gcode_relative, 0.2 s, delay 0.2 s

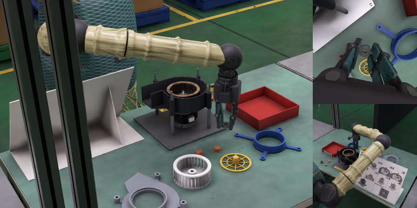R 812 -26 89, -1 -1 -100, 86 51 -1, 26. Base. Camera 1817 -1129 987, -68 55 -49, 64 76 -4

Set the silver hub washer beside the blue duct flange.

G91 G1 X0.2 Y1.1 Z-17.0 A-0.1 B0.0 C-5.6 S16.5
